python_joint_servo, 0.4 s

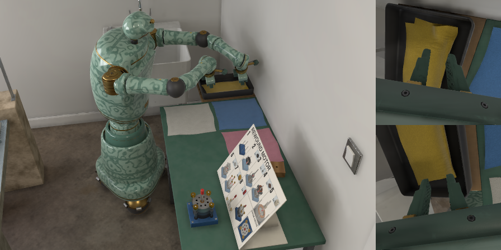R joints 109 4 -95 83 -98 70 -144, 504 141 90, -2 46 -89, 37 -82 -44, 26. L joints 108 12 -97 51 123 -131 105, 666 218 89, -1 46 -89, 36 -83 -43, 26. Torso joints 198. Base. Camera 952 -1691 1335, -24 74 -63, 96 29 -2
right.servo_j([1.899, 0.064, -1.654, 1.454, -1.708, 1.215, -2.513])
right.gripper.move(0.026)
left.servo_j([1.886, 0.211, -1.698, 0.890, 2.139, -2.279, 1.838])
left.gripper.move(0.026)
torso.move(0.198)
base.move(0.000, 0.000, 0.000)

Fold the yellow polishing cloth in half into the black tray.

right.servo_j([2.034, -0.017, -1.682, 1.413, -1.686, 1.373, -2.539])
right.gripper.move(0.032)
left.servo_j([1.945, 0.333, -1.643, 1.045, 2.225, -2.253, 1.880])
left.gripper.move(0.032)
